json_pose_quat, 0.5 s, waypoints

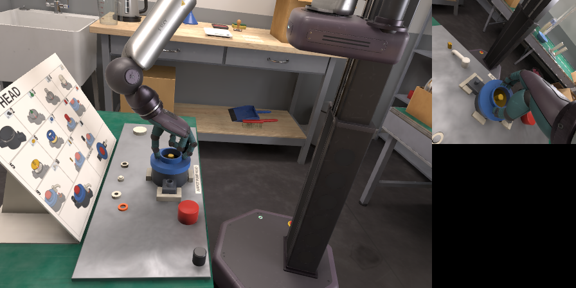R 390 319 87, 1 0 -100, -88 -48 -1, 51, tips 18 13 125, 24 79 126, 6 79 125, -10 43 56, -22 42 51. Camera 198 975 512, 11 -87 -49, -97 -19 12
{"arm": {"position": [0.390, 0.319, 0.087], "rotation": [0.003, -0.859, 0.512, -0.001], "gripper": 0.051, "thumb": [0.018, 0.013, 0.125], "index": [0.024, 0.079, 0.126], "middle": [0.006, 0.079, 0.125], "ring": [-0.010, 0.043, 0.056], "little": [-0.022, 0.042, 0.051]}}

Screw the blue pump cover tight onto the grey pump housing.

{"arm": {"position": [0.391, 0.318, 0.086], "rotation": [0.001, -0.482, 0.876, -0.001], "gripper": 0.037, "thumb": [0.017, 0.028, 0.123], "index": [0.023, 0.072, 0.125], "middle": [0.006, 0.074, 0.124], "ring": [-0.011, 0.043, 0.056], "little": [-0.021, 0.041, 0.051]}}
